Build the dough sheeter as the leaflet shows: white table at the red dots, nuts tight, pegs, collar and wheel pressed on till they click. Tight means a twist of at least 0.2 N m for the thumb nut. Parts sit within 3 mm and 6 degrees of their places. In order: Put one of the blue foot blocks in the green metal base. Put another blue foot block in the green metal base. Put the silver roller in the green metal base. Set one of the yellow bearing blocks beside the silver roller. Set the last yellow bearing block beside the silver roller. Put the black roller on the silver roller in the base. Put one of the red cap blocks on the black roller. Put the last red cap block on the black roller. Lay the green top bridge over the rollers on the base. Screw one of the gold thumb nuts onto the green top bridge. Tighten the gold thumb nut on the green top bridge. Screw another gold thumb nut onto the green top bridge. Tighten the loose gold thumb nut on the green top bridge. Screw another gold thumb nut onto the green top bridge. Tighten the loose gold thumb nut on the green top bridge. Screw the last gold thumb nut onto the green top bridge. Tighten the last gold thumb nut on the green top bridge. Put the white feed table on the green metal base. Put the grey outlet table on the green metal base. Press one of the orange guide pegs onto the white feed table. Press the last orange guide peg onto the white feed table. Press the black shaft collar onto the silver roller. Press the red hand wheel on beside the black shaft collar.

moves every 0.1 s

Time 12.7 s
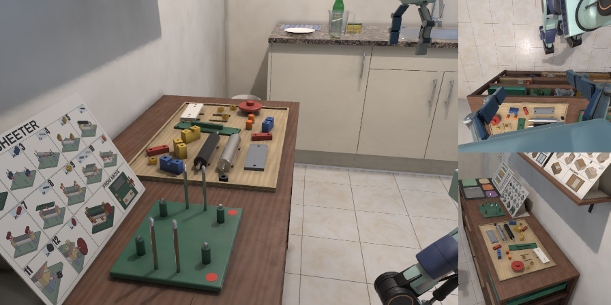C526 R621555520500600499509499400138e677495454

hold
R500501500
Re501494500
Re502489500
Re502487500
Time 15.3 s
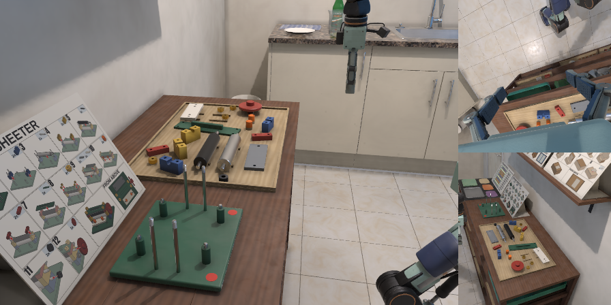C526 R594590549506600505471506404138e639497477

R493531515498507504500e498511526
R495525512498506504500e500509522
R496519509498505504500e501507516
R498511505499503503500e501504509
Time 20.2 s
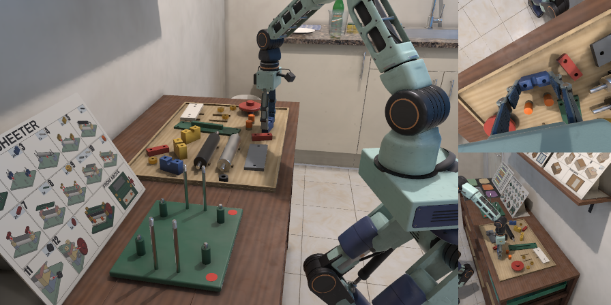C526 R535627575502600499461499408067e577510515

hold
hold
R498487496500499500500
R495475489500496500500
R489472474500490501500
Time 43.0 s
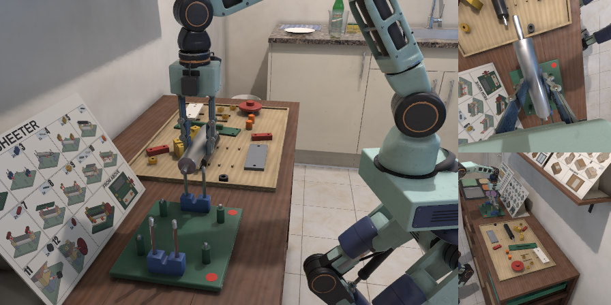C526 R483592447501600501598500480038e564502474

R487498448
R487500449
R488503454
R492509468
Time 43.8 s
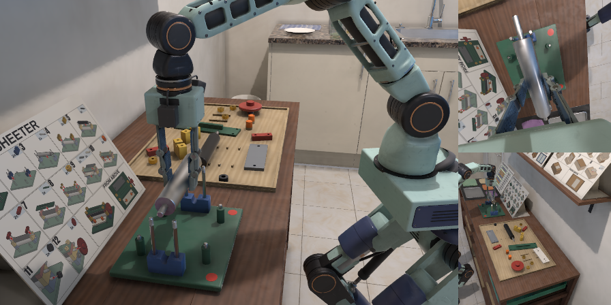C526 R477597421500600501598500480038e552510463

hold
hold
hold
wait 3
R499510500501500500500
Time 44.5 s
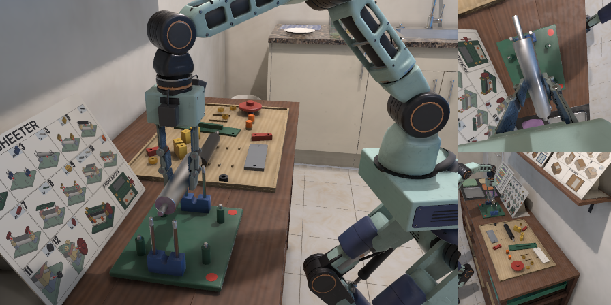C526 R477597421500600501598500480038e552510463

R499523499
R499533499
R500534499
R500530500500500500500
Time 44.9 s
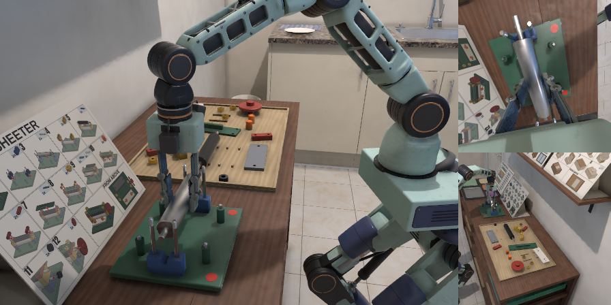C526 R477612420501600502598500480038e548513463

R500524501
R500517501
R500512500
R501510500
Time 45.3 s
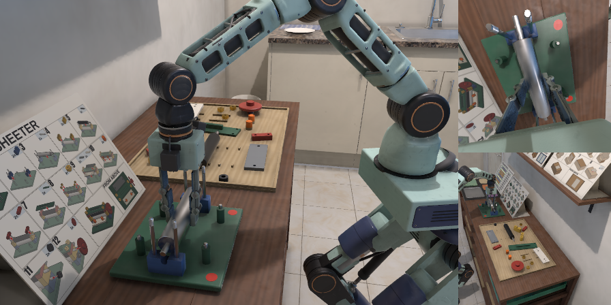C526 R477619421501600502598500480038e546516462

R500510500
R500510500
R500509500
R500505500
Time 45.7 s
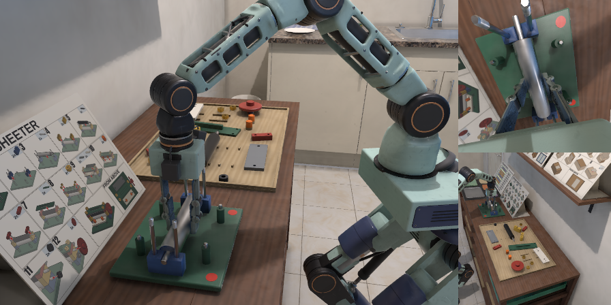C526 R477624421501600502598500480038e544517462

hold
R501499501
R501499501501500500500
R500500501501500500515
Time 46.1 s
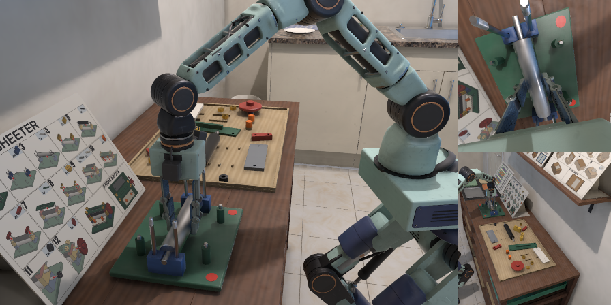C526 R477624421500600501598500480038e544517462

hold
hold
hold
hold
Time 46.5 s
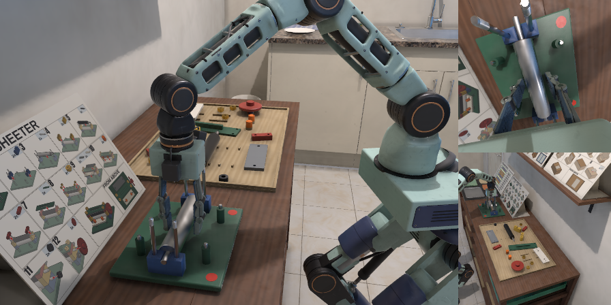C526 R477624421500600502598500480054e544517462

hold
R500485500
R500468500
R500454504500501500500e512487506
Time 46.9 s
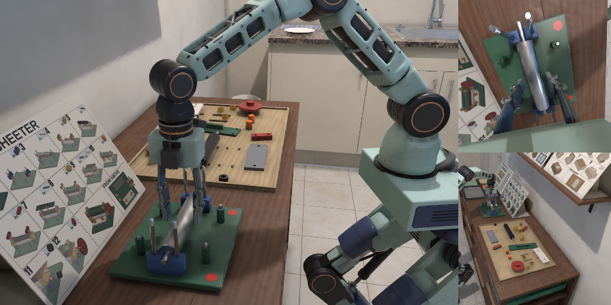C526 R477615421500600502598500480054e546515462

R499450510500503500500
R497453522500506500500
R497461532500509499532
R495472544500512499500
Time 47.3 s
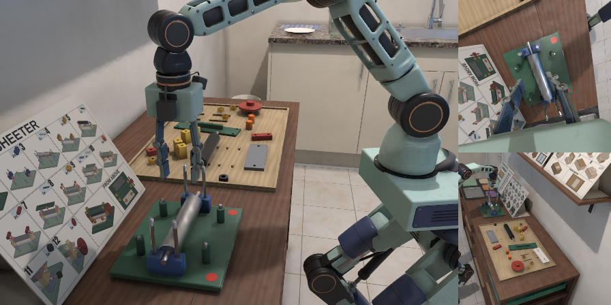C526 R475596432500600502595500470061e552509467

R494484550500513500500
R493493554500514500500
R493500554500515500500
R493506553500515500500
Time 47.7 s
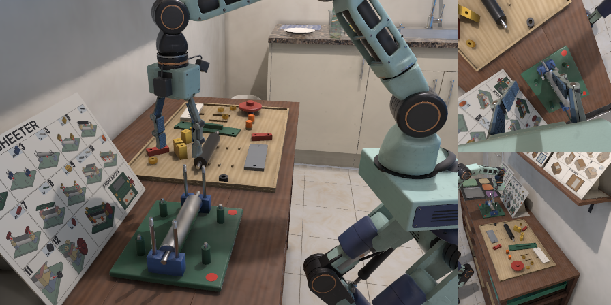C526 R472594455501600501587500450086e555507474

R494508553500514500500
R494509554500514500500
R493510555500515500500
R493510554500515501500
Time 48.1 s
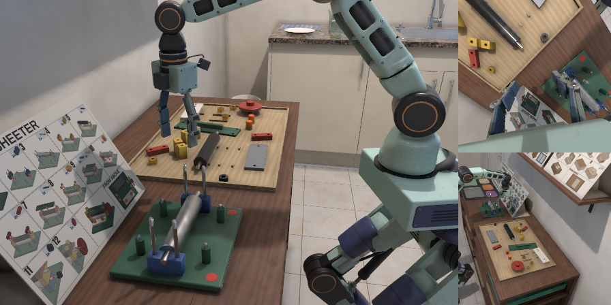C526 R469598478501600500574500432086e555509482

R494510554500514501500
R494509553500514500500
R493510554500514500500
R493510554500515500500e492516522
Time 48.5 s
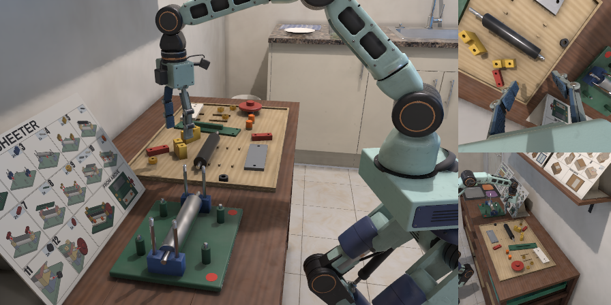C526 R467602498501600500560499420086e552513490

R494510553501515501500e492516522
R494511553501514501500
R494512548500512500500
R496516533500509500500
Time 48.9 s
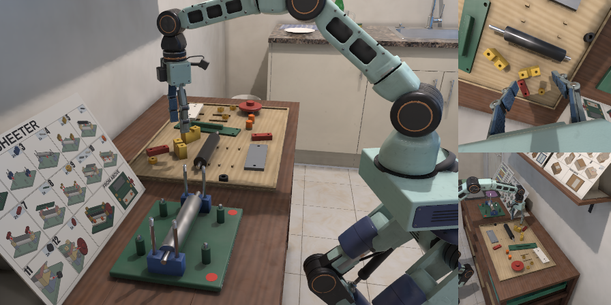C526 R463607522501600499540499409086e547522499

R498518517501505501500
R499511506501502501500
hold
hold
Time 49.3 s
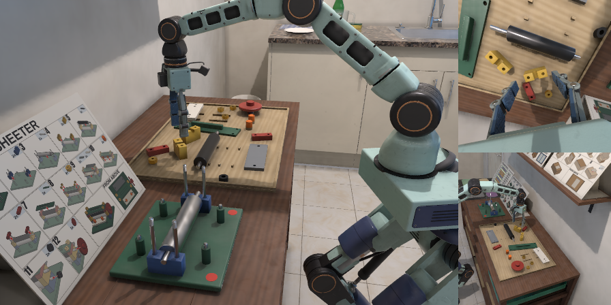C526 R463612525500600500538500407086e546525501

hold
hold
hold
R500501499
hold
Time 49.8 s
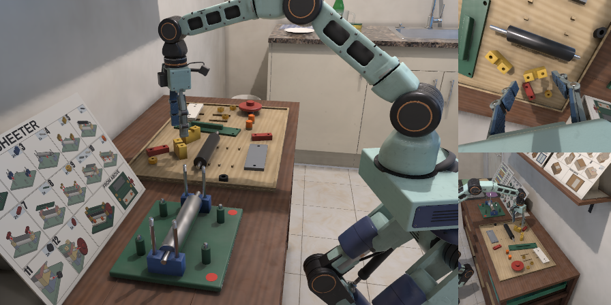C526 R463612525500600500538500407086e546525501

hold
hold
R499510499
R499521498500499499500
R499527499
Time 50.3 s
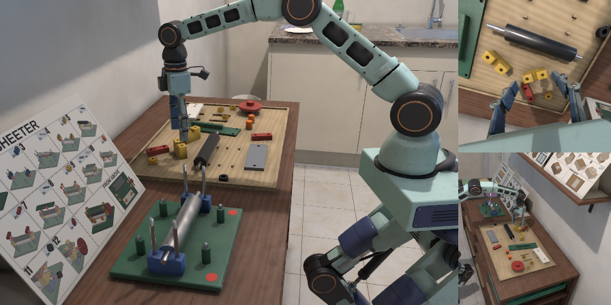C526 R463614524500600500538500407086e545526501

R500525500
R500520500
R500514500
R500507500
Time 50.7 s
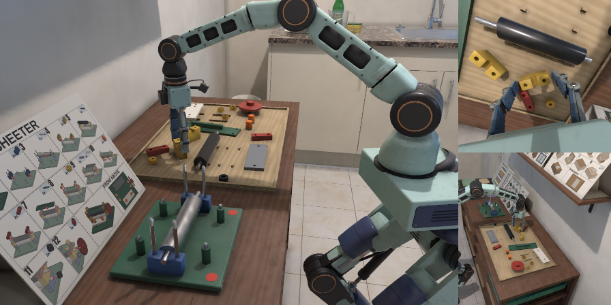C526 R463625524501600500539500408086e543529502

R500502500
hold
R500500500499500500468
hold
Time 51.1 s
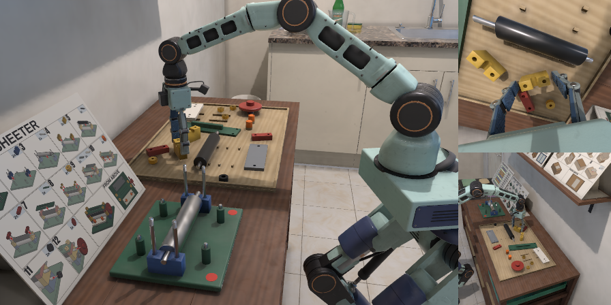C526 R463625524501600500539499408086e543529502

hold
hold
hold
hold
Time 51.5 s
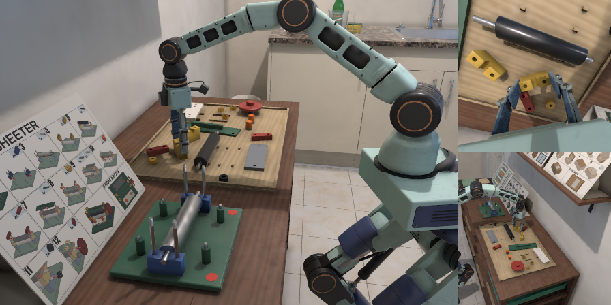C526 R463625524501600499539499408067e543529502

hold
hold
R501486495501499500500
R502473489501496500500
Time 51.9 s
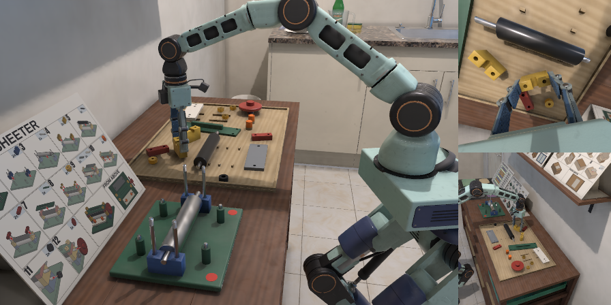C526 R463622523501600500540500408067e544528502

R506468474500491500500
R509473460500486500500
R511477453500483500500
R512478450500482499500
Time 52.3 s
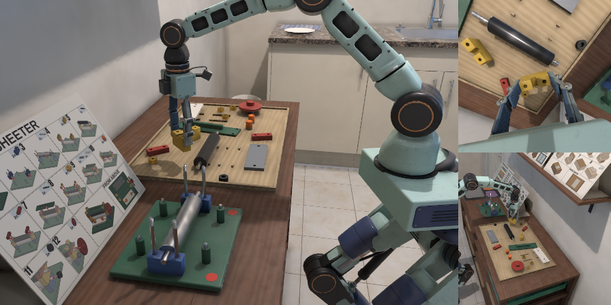C526 R467610506500600500559500419067e550517495

R512479451500483499500
R511479451500483499500
R511479450500482499500
R511480451499482499500
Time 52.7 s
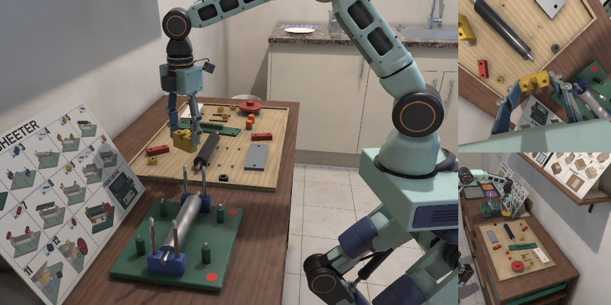C526 R472602485501600501578500437067e556509486

R511480451499482499500
R512479451500483499500
R512479450500483500500
R512480450500482500500
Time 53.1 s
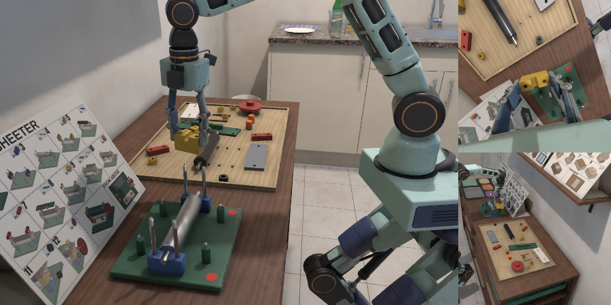C526 R478593464501600501591500459067e561504479

R511481451499482499500e505495489
R510485454499484499500e502498491
R507497467500488499500
R504507482500493500500
